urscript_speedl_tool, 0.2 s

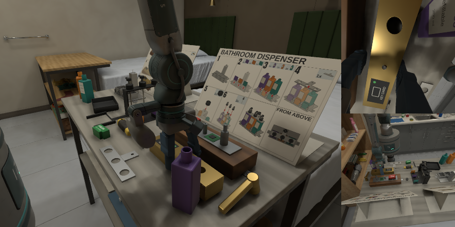R -4 334 428, 0 100 -1, -82 -1 -57, 71. Camera 357, -1 40 92, 100 2 0

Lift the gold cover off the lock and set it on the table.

speedl(in_tool([-0.001, 0.000, -0.002, 0.00, 0.00, 0.00]), a=5)
rq_move(53)
